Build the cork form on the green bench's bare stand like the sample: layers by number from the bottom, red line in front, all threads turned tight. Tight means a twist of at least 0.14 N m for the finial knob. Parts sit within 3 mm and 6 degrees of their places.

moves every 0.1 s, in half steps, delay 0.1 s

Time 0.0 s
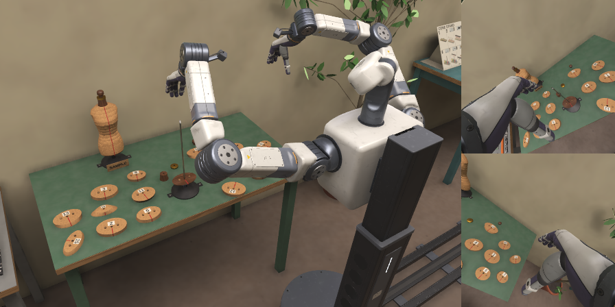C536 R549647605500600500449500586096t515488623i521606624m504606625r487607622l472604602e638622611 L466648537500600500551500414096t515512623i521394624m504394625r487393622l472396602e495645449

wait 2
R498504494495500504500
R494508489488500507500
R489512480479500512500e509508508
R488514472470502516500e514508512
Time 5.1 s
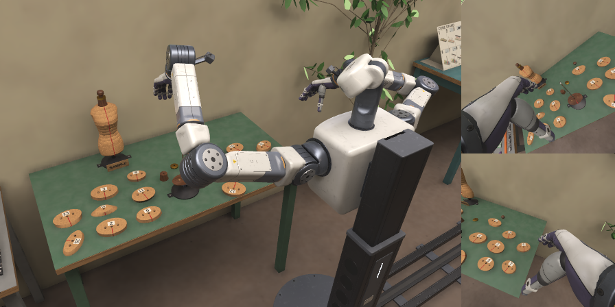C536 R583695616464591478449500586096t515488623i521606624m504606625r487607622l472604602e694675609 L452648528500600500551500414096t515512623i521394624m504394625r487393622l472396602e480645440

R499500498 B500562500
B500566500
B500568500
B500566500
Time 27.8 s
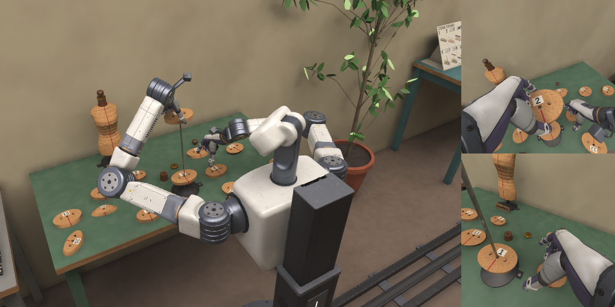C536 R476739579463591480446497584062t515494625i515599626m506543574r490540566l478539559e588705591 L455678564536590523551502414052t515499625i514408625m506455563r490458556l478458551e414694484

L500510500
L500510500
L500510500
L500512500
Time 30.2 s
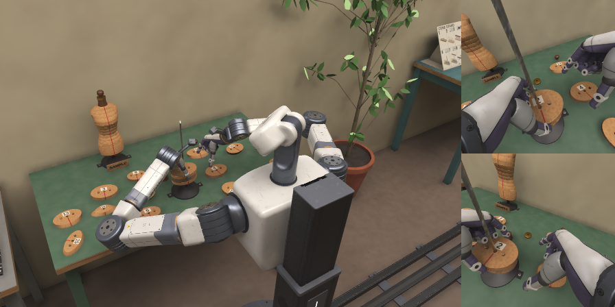C536 R476739579463591480446497584062t515494625i515599626m506543574r490540566l478539559e588704590 L455746564536590523551502414052t515499625i514408625m506455563r490458556l478458551e413730461

L500516500
L500514500e499498496
hold
hold
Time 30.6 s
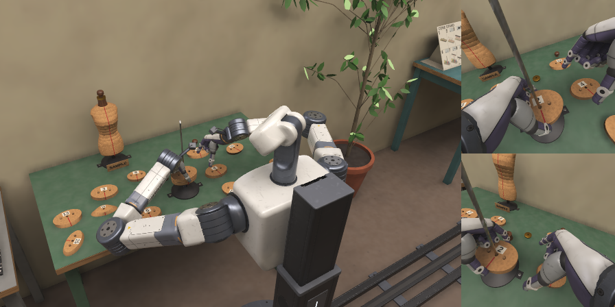C536 R476739579463591480446497584062t515494625i515599626m506543574r490540566l478539559e588704590 L455748564536591522551501414052t515499625i514408625m506455563r490458556l478458551e413730461

L500502500
hold
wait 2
Lt500488501i501511501r500499500
Lt500496500i500504500
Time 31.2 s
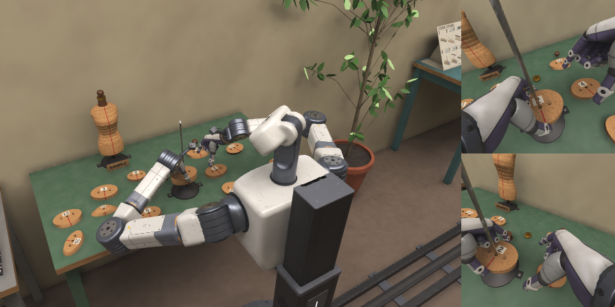C536 R476739579463591480446497584062t515494625i515599626m506543574r490540566l478539559e588704590 L455748564536591522551501414052t515499625i514408625m506455563r490457556l478458551e413730461

Lt500501500i500499500r500501500
L500500500t500503500i500497500r500501500
Lt500505500i500495500
Lt500508500i500492500m500501505r500501504l501502504
Lt500505500m500502507l500501503
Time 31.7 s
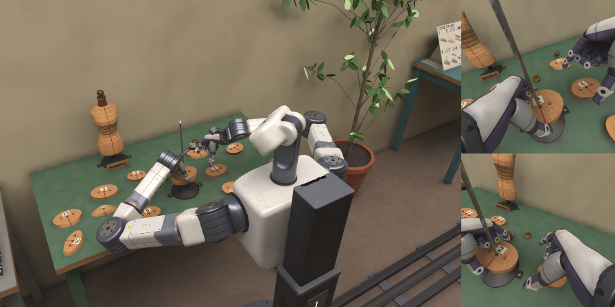C536 R476739579463591480446497584062t515494625i515599626m506543574r490540566l478539559e588704590 L455748564536591522551501414061t515505624i514402625m506456563r490459557l478459551e413730461

Lm500501509r500501507l501502506
Li501501500m500500506l500501503
Li501500500m500499504r500500504l500500503
L500498500m500499502r500500502l500500502
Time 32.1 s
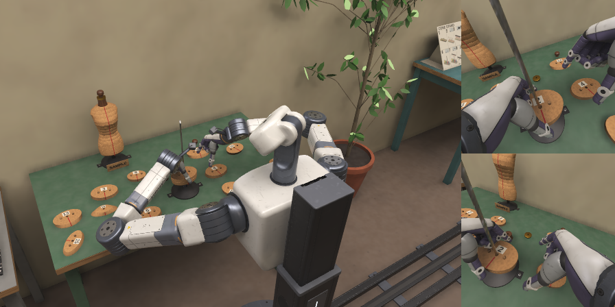C536 R476739579463591480446497584062t515494625i515599626m506543574r490540566l478539559e588704590 L455748564536591522551501414063t515507624i515402626m506457573r490460564l478460557e413730461

L496490498m500500502r500500502
L491478495r500500502
L476464486l501500501
L461454477
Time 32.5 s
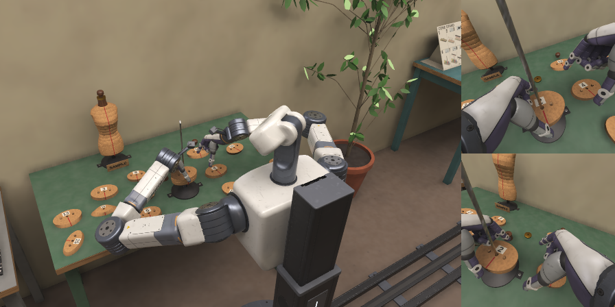C536 R476739580463591480446497584062t515494625i515599626m506543574r490540566l478539559e588704590 L453744563536591522551501414063t515507624i515402626m506457574r490460566l478460558e412728460

L438458467
L419474462500502500500l500501501
L402498470500504500500
L394516485502506499500
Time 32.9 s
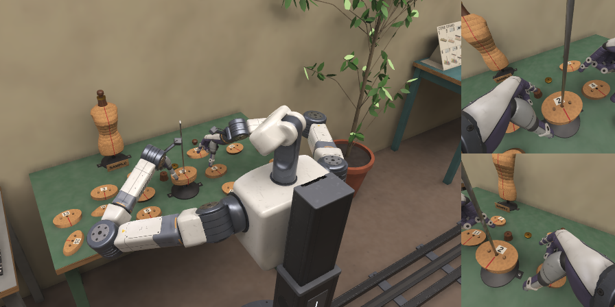C536 R476739579463591480446497584062t515494625i515599626m506543574r490540566l478539559e588704590 L435739556536591522549501413063t515507624i515401626m506457574r490460566l479461560e409722448

L391526497502506499500
L388530500500506500500
L390530500500508500500
L388530500500508500500
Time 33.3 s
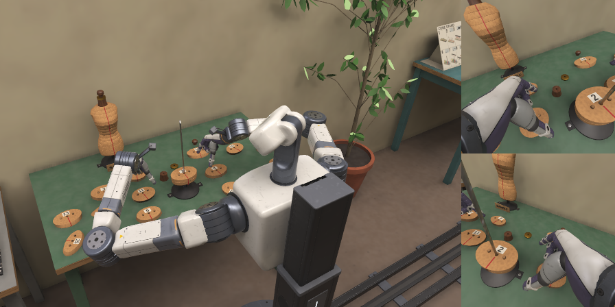C536 R476739579463591480446497584062t515494625i515599626m506543574r490540566l478539559e588704590 L415744556537590520545501411063t515507624i515401626m506457574r490460566l478461560e409722443

L390530500501506502500
L390532500500506503500
L390532500500508503500
L392530502500508500500
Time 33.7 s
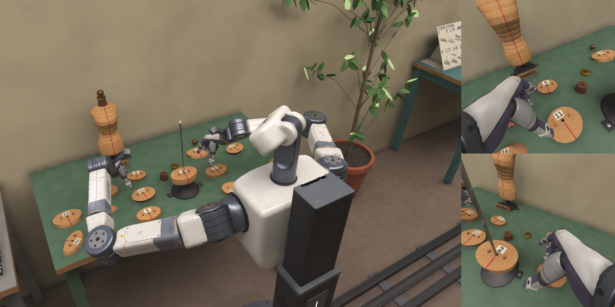C536 R476739579463591480447497584062t515494625i515599626m506543574r490540566l478539559e588704590 L390751556538591518540502408063t515507624i515401626m506457574r490460566l478461560e410724448

L396528501500506500500
L405526499501506502500
L426520500
L447514501500502503500
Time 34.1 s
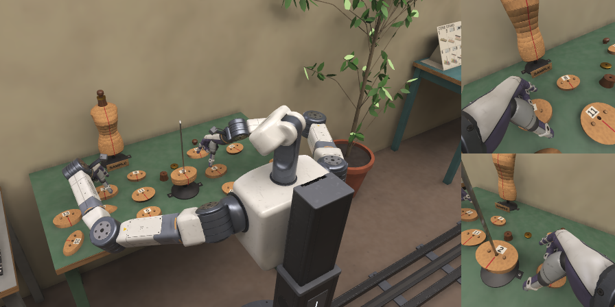C536 R476739579463591480447497584062t515494625i515599626m506543574r490540566l478539559e588704590 L373756556539590517536502407063t515507624i515401626m506457574r490460566l478461560e411724460

L474508500
hold
L499502498500500500500
hold
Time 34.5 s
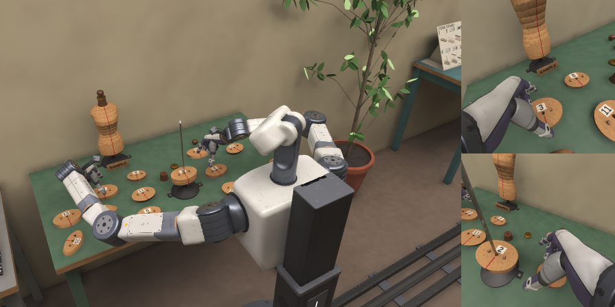C536 R476739579463591480446497584062t515494625i515599626m506543574r490540566l478539559e588704590 L371757556539591517536502407063t515507624i515401626m506457574r490460566l478461560e411723463

hold
hold
L501518502
L501534502e502508499
L500544500
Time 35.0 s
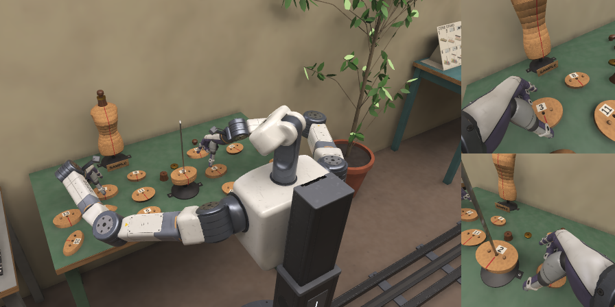C536 R476739579463591480446497584062t515494625i515599626m506543574r490540566l478539559e588704590 L371760556539590517536502407063t515507624i515401626m506457574r490460566l478461560e411724463

L497538500
L500530500
L500520500
L500512500
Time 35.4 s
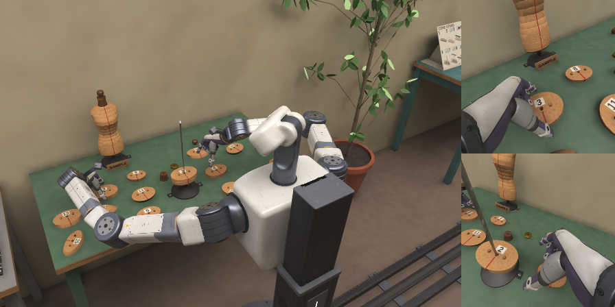C536 R476739579463591480446497584062t515494625i515599626m506543574r490540566l478539559e588704590 L371766556539590517536502407063t515507624i515401626m506457574r490460566l478461560e412726463

hold
hold
hold
Lt500489500i500509500
hold
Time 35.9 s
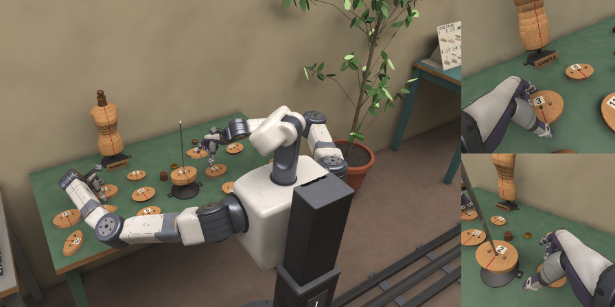C536 R476739579463591480446497584062t515494625i515599626m506543574r490540566l478539559e588704590 L371767556539590517536502407055t515501625i515406627m506457574r490460566l478461560e412727463

Lt500490499i500508499
Lt500502500i500497500
Lt500497502i500504502m500500498r500500498l501499498
Lt500491502i500511502m500500497r500500497
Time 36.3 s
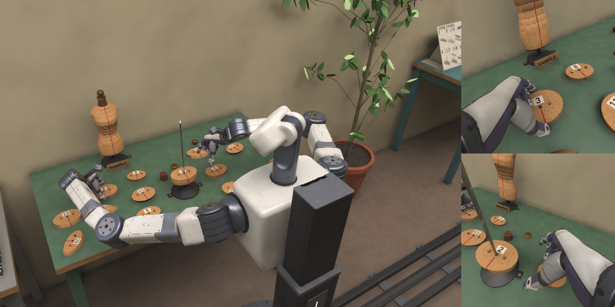C536 R476739579463591480446497584062t515494625i515599626m506543574r490540566l478539559e588704590 L371767556539590517536502407054t515500625i515406626m506457574r490460566l479461559e412727463

L500494500t501484500i501517500m500500497l501500497
L500486500m500500497r500500497l501500497
L502470499t501484500i501513500m500500497r500500497
L504454499t500485500m500500497r500500497l500500498
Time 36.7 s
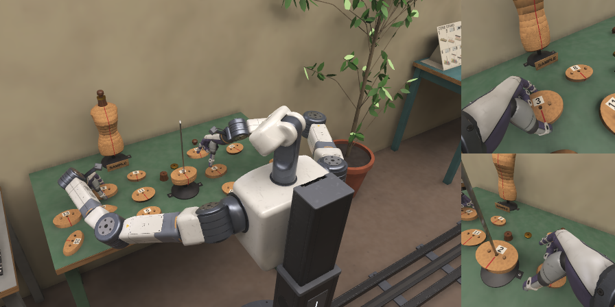C536 R476739579463591480446497584062t515494625i515599626m506543574r490540566l478539559e588704590 L371764556539591517536502407051t516499625i515409626m506457570r490460562l479461556e412726463

L517434502m500500497r500500497l500500498
L539420505500498500500m500500497l500500498
L558414505500496500500m500500497r500499497l500499498
L566412506500496500500e489472463
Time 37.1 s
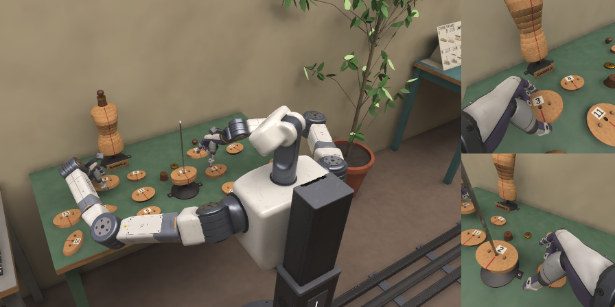C536 R476739579463591480446497584062t515494625i515599626m506543574r490540566l478539559e588704590 L378750557538591518537502407051t515498625i516408626m507457566r490460559l479460553e410722458

L569410507500496500500m500500497r500499498l500499498
L569412507
L569410507499496498500m500499498r500499498l500499499
L568410505
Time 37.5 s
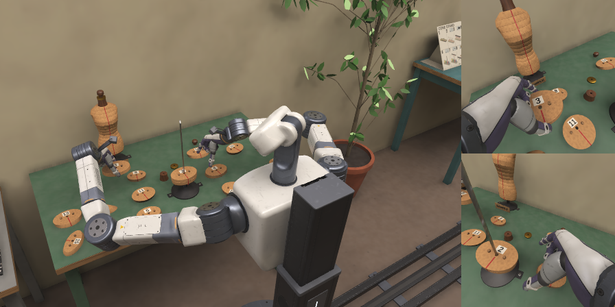C536 R476739579463591480446497584062t515494625i515599626m506543574r490540566l478539559e588705590 L392732558538591518540502408051t515498625i516408626m507456563r490459557l478459551e408716453

L569410507500496500500
L567412508
L567412508502496499500
L567412508
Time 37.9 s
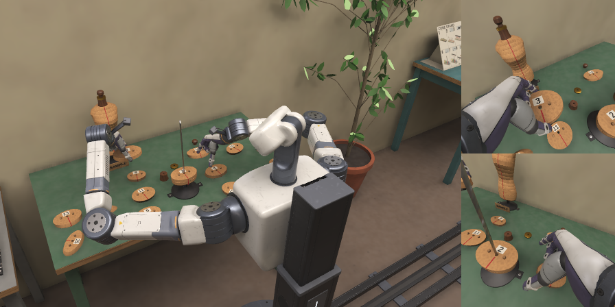C536 R476739579463591480446497584062t515494625i515599626m506543574r490540566l478539559e588704590 L405713559537591520543502410051t515498625i516408626m506456563r490458556l478459551e407711456

L569412507500496500500
L569410507
L569410507499496498500e503452539
L566412506t502485500i500514500m500499500r499499500
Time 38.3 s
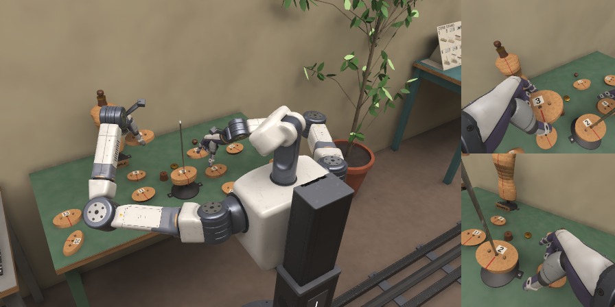C536 R476739579463591480446497584062t515494625i515599626m506543574r490540566l478539559e588705590 L419695561537591521545502411051t515498625i516408626m506456563r490458556l478459551e408703463

L568412505500496500500
L571412505
L575420507500496500500
L583432508500496500500
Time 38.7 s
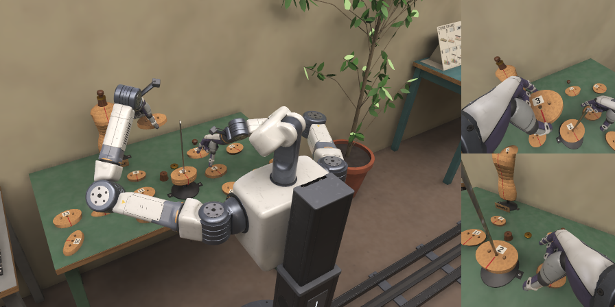C536 R476739579463591480446497584062t515494625i515599626m506543574r490540566l478539559e588705591 L433678562536591522547502412052t516498625i515408626m506455563r490457556l478459551e410693472

L589460509500496500500
L589494509500496500500
L576520509499496498500t500486501
L553528506
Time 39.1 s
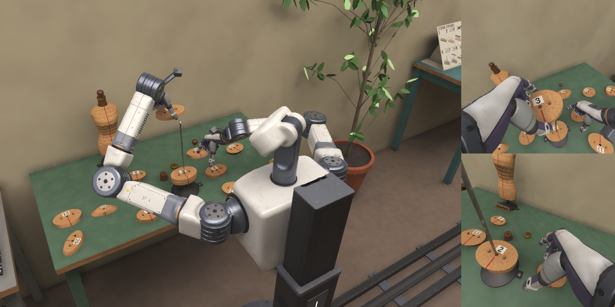C536 R476739579463591480446497584062t515494625i515599626m506543574r490540566l478539559e588705591 L451675563535591523550502414052t516498625i515408626m506455563r490457556l478459551e413689480

L531524504500498500500
L513514500
hold
hold
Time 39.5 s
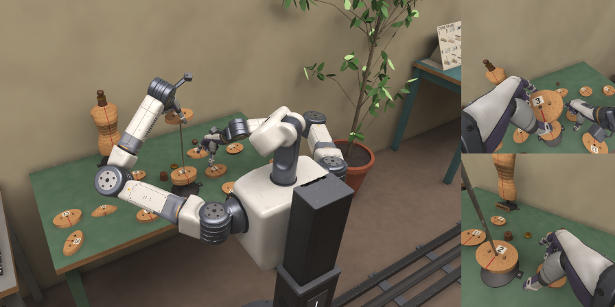C536 R476739579463591480446497584062t515494625i515599626m506543574r490540566l478539559e588705591 L455678564535591523551502414052t516499625i515408626m506455563r490457556l478459551e413690481

hold
Lt499485500
L501504502
L501508502500502500500
L501512502
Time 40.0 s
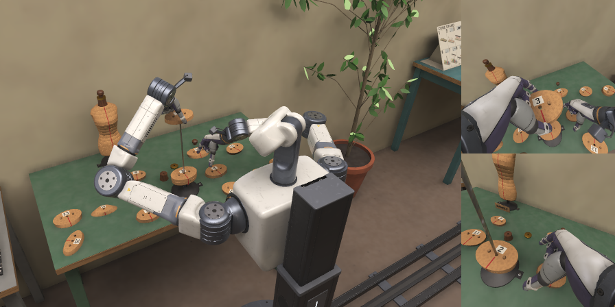C536 R476739579463591480446497584062t515494625i515599626m506543574r490540566l478539559e588705591 L455679564535591523551502414052t515498625i515408625m506455563r490457556l478459551e413691481

L500510500
L500510500
L500510500
L500512500
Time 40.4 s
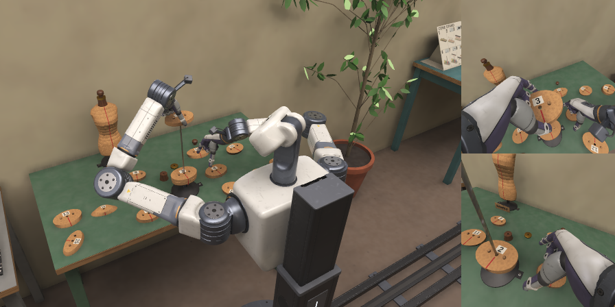C536 R476739579463591480446497584062t515494625i515599626m506543574r490540566l478539559e588705591 L455681564535591523550502414052t515498625i515408625m506455563r490457556l478459551e413692480

L500508500
L500504500
hold
hold
L500524500e493508485
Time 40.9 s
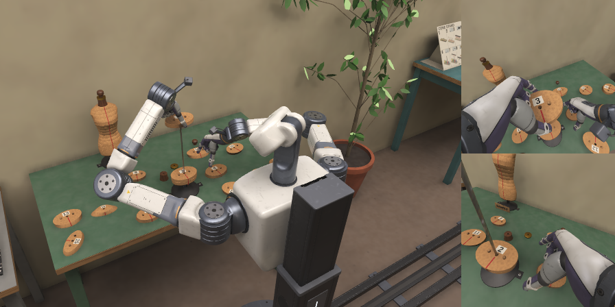C536 R476739579463591480446497584062t515494625i515599626m506543574r490540566l478539559e588705591 L455682564535591523550502414052t515498625i515408625m506455563r490457556l478459551e413693480

L500552500e489524476
L499582498e487548474
L497600500e490558472
L500612500e491560466
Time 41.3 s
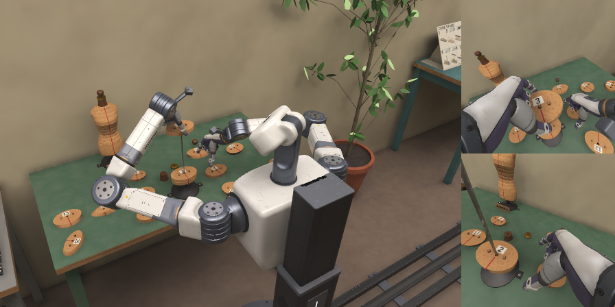C536 R476739579463591480446497584062t515494625i515599626m506543574r490540566l478539559e588705590 L455697564535591523550502414052t515498625i515408625m506455563r490457556l478459551e411701475

L500612500
L500610500
R500500500 L500612500
L500610500
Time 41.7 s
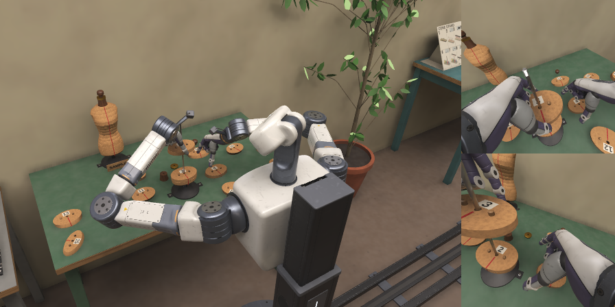C536 R476739579463591480446497584062t515494625i515599626m506543574r490540566l478539559e588704590 L455719564535591523550502414052t515498625i515408625m506455563r490457556l478459551e410713468

L500608500
L500594500
L502578499
L500552500
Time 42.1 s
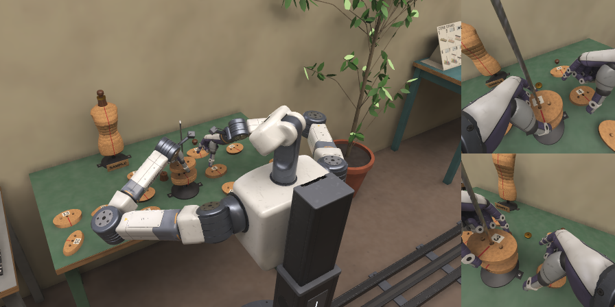C536 R476739580463591480446497584062t515494625i515599626m506543574r490540566l478539559e588704590 L455740564535591523550502414052t515498625i515408625m506455563r490457556l478459551e411722462

L500532500
L500520500
L500516500e498500494
hold
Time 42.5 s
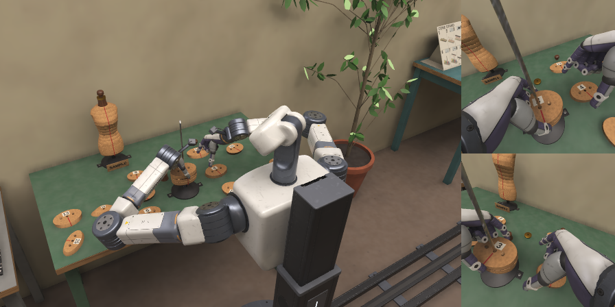C536 R476739580463591480446497584062t515494625i515599626m506543574r490540566l478539559e588704590 L455744564535591523550502414052t515498625i515408625m506455563r490457556l478459551e411724461

hold
L500502500
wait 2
R509514511 Lt500493501i500507501
R520530525501498502500 Lt499500500i500501500
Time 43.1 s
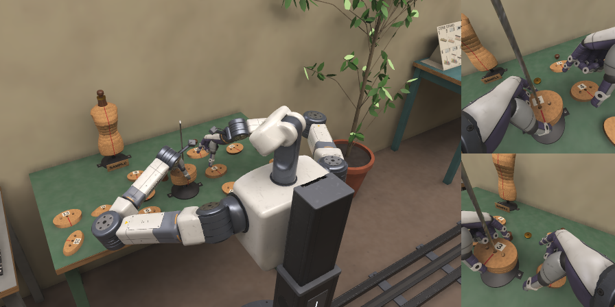C536 R476740580463591480446497584062t515494625i515599626m506543574r490540566l478539559e588705590 L455744564535591523550502414052t515499625i515408626m506455563r490457556l478459551e411723461

R532548541501496502500 L500500500t500502500i500498500
R540556547501494502500e556522494 L500498500t500504500i500496500
R538556549500494500500e553518493 L499492498t500507500i500493500m500501503r500501502l500501502
R536552545e548516493 L493482495m500501506r500501504l500501504
